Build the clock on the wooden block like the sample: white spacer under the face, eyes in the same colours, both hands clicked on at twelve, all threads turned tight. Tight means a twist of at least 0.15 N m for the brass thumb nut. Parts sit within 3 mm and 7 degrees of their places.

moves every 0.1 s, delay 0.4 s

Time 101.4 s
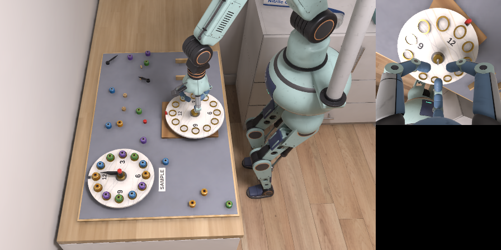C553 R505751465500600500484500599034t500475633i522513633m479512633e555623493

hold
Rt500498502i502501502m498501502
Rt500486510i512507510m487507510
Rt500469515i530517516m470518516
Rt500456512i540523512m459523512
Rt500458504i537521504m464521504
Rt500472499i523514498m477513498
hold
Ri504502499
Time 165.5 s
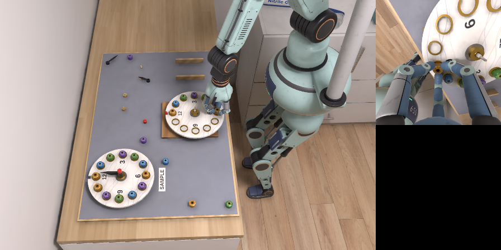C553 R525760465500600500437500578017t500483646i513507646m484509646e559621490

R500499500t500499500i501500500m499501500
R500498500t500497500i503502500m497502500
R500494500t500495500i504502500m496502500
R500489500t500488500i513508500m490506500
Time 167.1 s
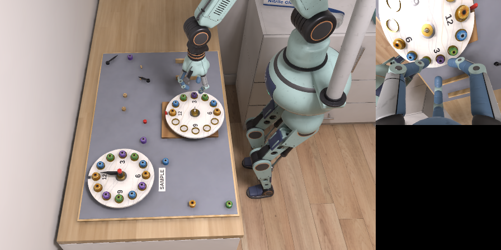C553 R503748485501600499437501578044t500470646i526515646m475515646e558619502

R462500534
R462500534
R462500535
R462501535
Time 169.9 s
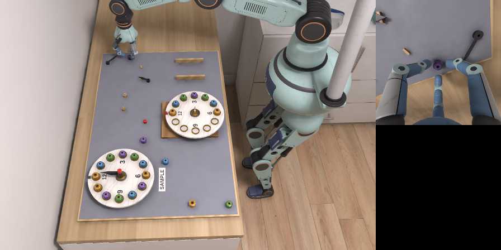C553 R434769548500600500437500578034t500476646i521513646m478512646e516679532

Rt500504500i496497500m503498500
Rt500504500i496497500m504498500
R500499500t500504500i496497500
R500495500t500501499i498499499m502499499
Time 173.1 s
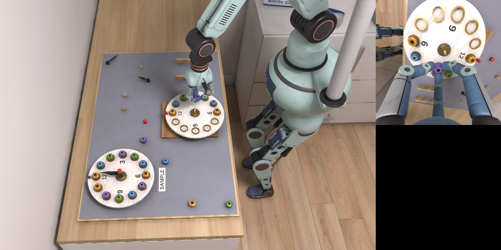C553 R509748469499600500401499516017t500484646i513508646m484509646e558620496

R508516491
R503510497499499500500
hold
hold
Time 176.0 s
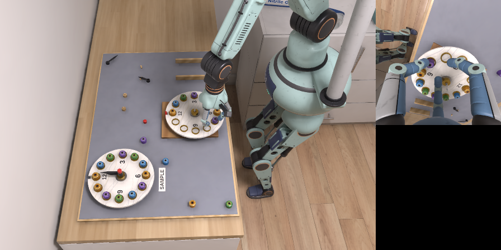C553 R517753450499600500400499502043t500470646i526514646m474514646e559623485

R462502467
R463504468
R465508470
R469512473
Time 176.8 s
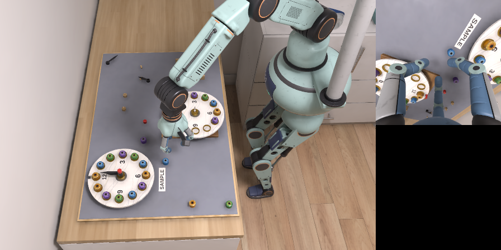C553 R485754422501600501400501502044t500470646i526514646m474515647e542647469

hold
hold
hold
R500508500t500504500i496499500m504497500
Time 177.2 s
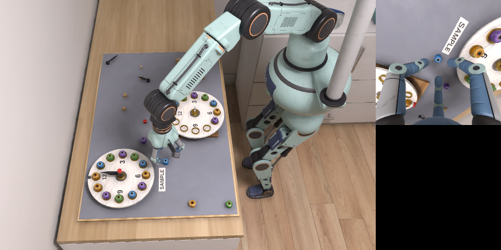C553 R479759416500600500400500502044t500470646i526514646m474515647e538657465

R500516500
R500521500t500504500i496498500m505497500
R500521500t500504500i497498500m505497500
R500517500t500504500i497498500m505497500
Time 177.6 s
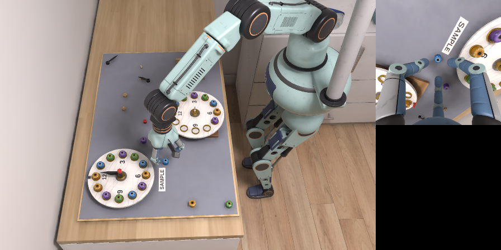C553 R479760417500600500400500502044t500470646i526514646m474515647e538657466

R500511500t500504501i497498501m505497500
R500505500t500504500i497498500m505497499
Rt500505500i496498500m505497500
Rt500506500i495497500m505498500
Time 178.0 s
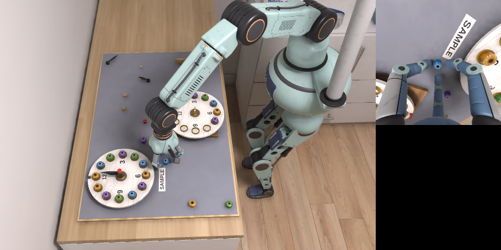C553 R479768417500600500400500502032t500476646i521513646m480511647e537661464

Rt500505500m504498500
Rt500501500i498499500
Rt500503498i496498497m505497497
R500496500t500506496i492495495m509495495
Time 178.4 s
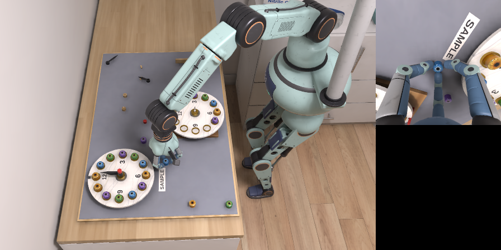C553 R479770417500600500400500502022t500481647i518510646m485508647e536663464

R500490500t500509495i489493494m511493493
R501482501i489494495m510494494
R505477504t500508497
R516473512
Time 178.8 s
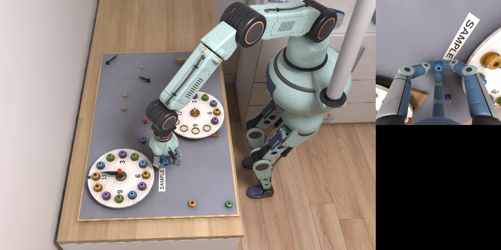C553 R479770417500600500400500502018t500483647i516510646m487508647e536663464

R527473521
R535479527
R540489531
R542495532
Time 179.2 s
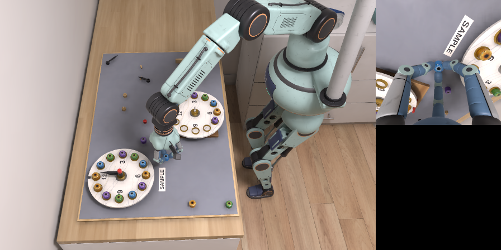C553 R480762418500600500400500502017t500483646i516509646m488507646e538657465

R542499532
R540502531
R537503528
R527505521
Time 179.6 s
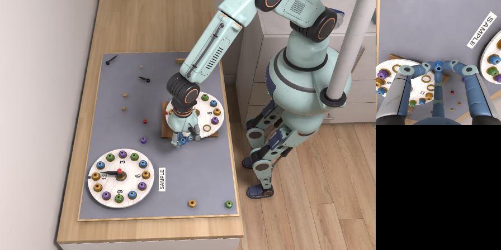C553 R496754430499600499400499502017t500483646i516509646m488507646e547639473

R517507513
R508505506
hold
hold
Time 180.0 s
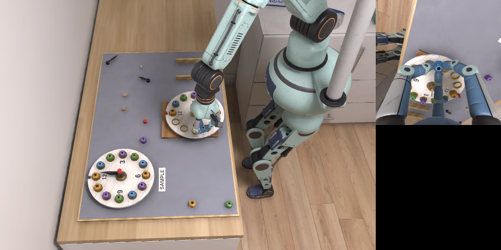C553 R513755443499600499400499502017t500483646i516509646m488507646e556627481

R500500500
hold
hold
R499502502
R499504503
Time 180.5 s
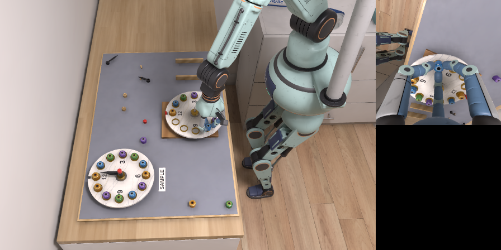C553 R516757445500600500400500502017t500483646i516509646m488507646e557626482

R499504504
R498504504
R498504504
R499504502
R500504501
R500504500i490494495m509494495
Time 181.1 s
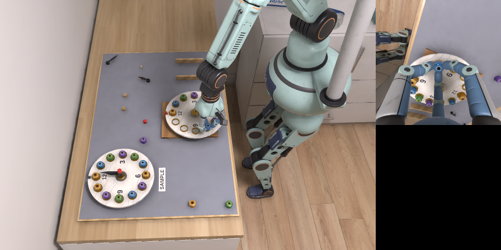C553 R516758446500600500400500502017t500483646i516509646m488507646e556627482

hold
hold
Rt500506497i492495496m507495496
R500500500t500502499i497498499m502498499
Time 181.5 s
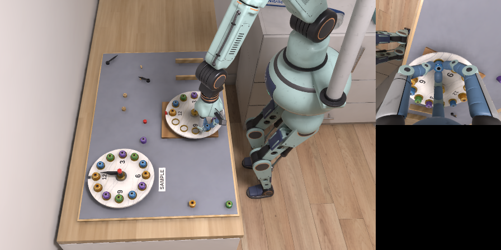C553 R516760448500600500400500502017t500483646i516509646m488507646e555627482

R500499500t500499500i501501500m499501500
R500498500t500497500i503502500m497502500
R500494500t500495500i504503500m496503500
R500489499t500488500i511506500m487508500
R502486492t500490500i508504500m489506500
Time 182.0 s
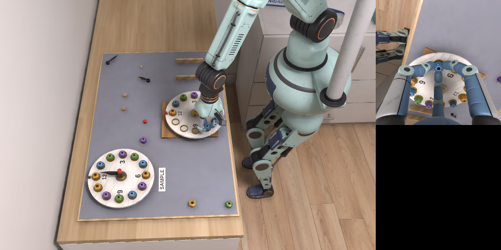C553 R516760448500600500400500502017t500483646i516509646m487507646e555628481

R505485482
R508487468
R510491456
R512496450
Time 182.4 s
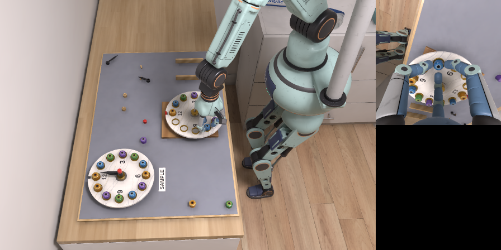C553 R516757447500600500400500502029t500477646i521512646m482510646e556626482

R512499449
R512500448
R513500449
R513500450
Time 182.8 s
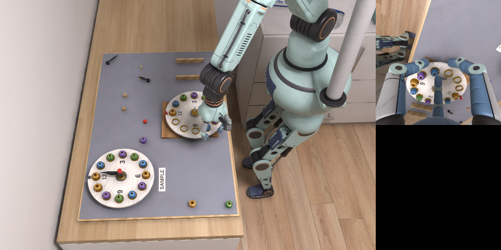C553 R519752434500600500400500502044t500470646i526515646m474515646e560626478

R512500450
R512502449
R512504449
R511508453
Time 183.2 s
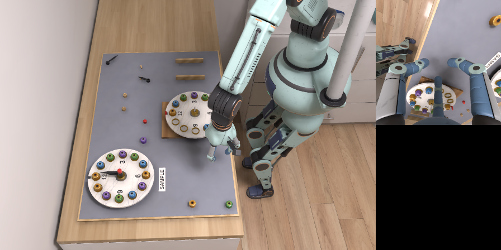C553 R524752412500600501400500502044t500470646i526515646m474515646e562632466

R509513460
R506516473
R503516486
R501509495
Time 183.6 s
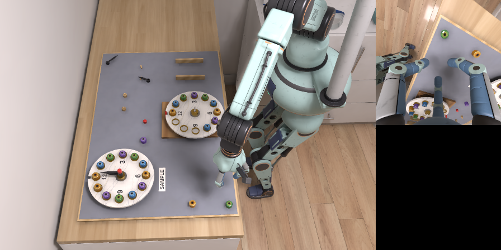C553 R529752389500600501400500502044t500470646i526515646m474515646e564642453

R500503499
hold
hold
hold
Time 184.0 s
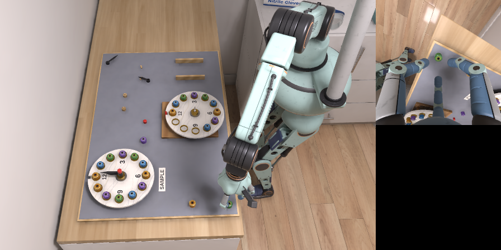C553 R532759377500600501400500502044t500470646i526515646m474515646e565653445

R500508501t500505500i496498500m504498500
R500516501
R500521501
R499521500t500504500i496498500m504498500
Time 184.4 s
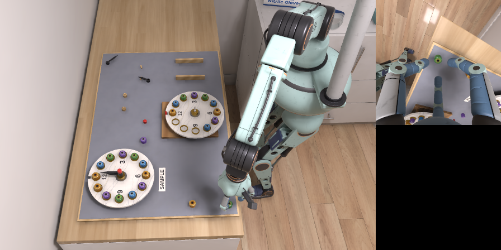C553 R532759377500600500400500502044t500470646i526515646m474515646e565653444

R499517500t500504500
R500511500t500504500i496498500m504498500
Rt500504500i496498500m504498500
Rt500504500
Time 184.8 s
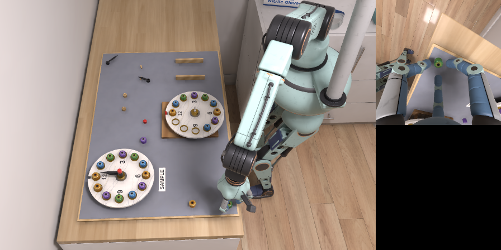C553 R532766377500600500400500502035t500475646i523513646m478513646e564656443

R500500500t500504500i496498500m504498500
Rt500504500i496498500m504498500
Rt500504500i496498500m504498500
Rt500499500i499499500m499500500
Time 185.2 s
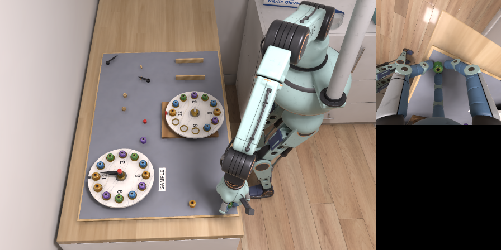C553 R532770377500600500400500502025t500480646i518511646m482510646e563659442

R500496500t500503499i496498498m504498498
R500490500t500506497i492495496m508495496
R499483502t500508496i491495495m510494495
R498477506500501500500t500506497i493496496m507496496
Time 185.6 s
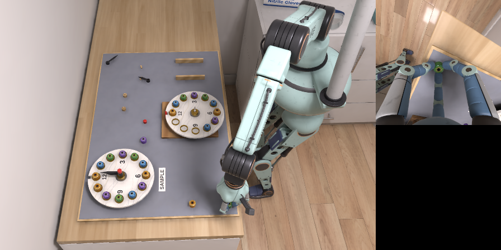C553 R532770377500600500400500502019t500483647i516509647m485509647e563659442

R493473518500503500500t500505498
R487472531500505500500m507496497
R482479541500506499500
R481488547501507499500
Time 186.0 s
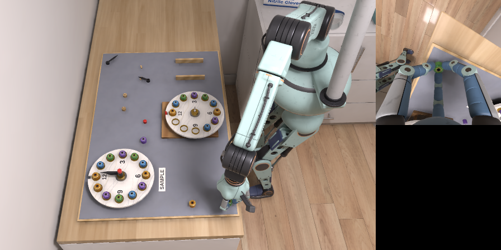C553 R532765378499600500400499502017t500484646i515508646m485509646e563656443

R480495549501508500500
R480499548501508500500t500506497i493496497m508495496
R479500549500507500500t500507497i492496497m509495496
R479500550500507500500i492496496m509495495
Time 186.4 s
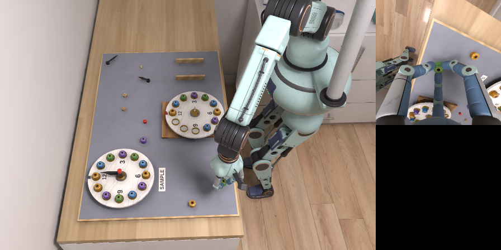C553 R526755392500600499400500510018t500484646i515508646m485509646e562644453

R480500549501508500500i491495496
R480500548501508500500t500507497i491495495m510494495
R481502547501507500500i490495495
R482503542501506500500
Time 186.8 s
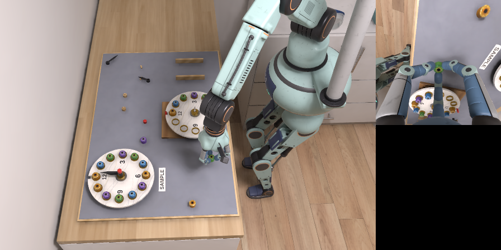C553 R517754414500600499402500521017t500484646i515509646m485509646e558636465

R486505532501505500500
R492506520500503500500
R496505510
R499501503501501501500
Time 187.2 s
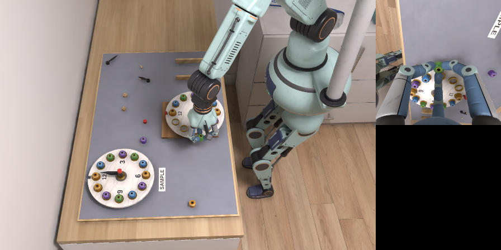C553 R509755434500600500405500532017t500484646i515508646m485508646e554631475

R500500500
hold
hold
hold
